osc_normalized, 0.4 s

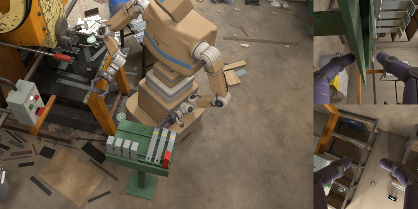R 533 -118 106, 90 12 -42, -28 90 -33, 42, tips 0 -30 146, 0 29 146. L 386 280 6, 100 -7 0, 0 0 100, 32, tips 0 25 146, 0 -24 146. Base. Camera 1111 885 1655, -42 -37 -83, -71 70 5

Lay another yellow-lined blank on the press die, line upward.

[0.001, -0.001, -0.002, 0.000, 0.000, 0.000, 0.33, 0.000, 0.000, 0.000, 0.000, 0.000, 0.000, 0.196, 0.099, -0.040, 0.005, -0.005, 0.221, 0.49, 0.000, 0.000, 0.000, 0.000, 0.000, 0.000, 0.000, 0.000, 0.000]
